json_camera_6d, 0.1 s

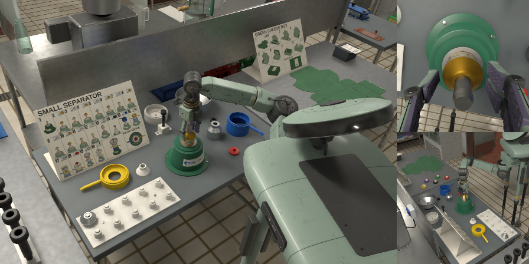R -39 2 1481, -7 75 66, 60 -49 63, 66. Base. Camera 1130, 8 -76 -65
{"arm": {"position": [-0.039, 0.002, 1.481], "rotation": [-0.797, -0.439, 0.415, 0.600, -0.492, 0.631], "gripper": 0.066}, "base": [0.000, 0.000, 0.000]}

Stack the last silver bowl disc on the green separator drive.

{"arm": {"position": [-0.039, -0.003, 1.477], "rotation": [-0.796, -0.440, 0.416, 0.600, -0.491, 0.631], "gripper": 0.066}, "base": [0.000, 0.000, 0.000]}
